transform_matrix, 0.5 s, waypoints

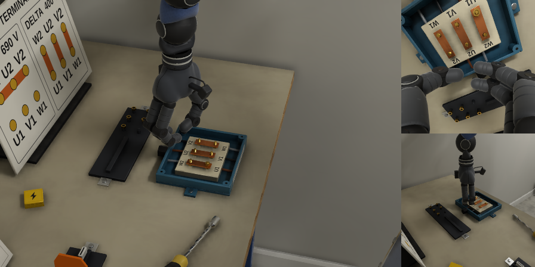R 732 -172 852, -1 0 -100, 9 100 0, 13, tips 0 -19 159, 15 18 160, -15 16 159. Base. Camera -25 680 1718, 50 -62 -60, -77 -64 2
matrix: -0.996 0.087 -0.010 0.732 0.087 0.996 -0.003 -0.172 0.010 -0.003 -1.000 0.852; gripper: 0.013; thumb: 0.000 -0.019 0.159; index: 0.015 0.018 0.160; middle: -0.015 0.016 0.159
base: 0.000 0.000 0.000

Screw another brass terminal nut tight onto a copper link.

matrix: -0.718 -0.696 -0.006 0.811 -0.696 0.718 -0.006 -0.180 0.009 0.000 -1.000 0.851; thumb: 0.000 -0.018 0.159
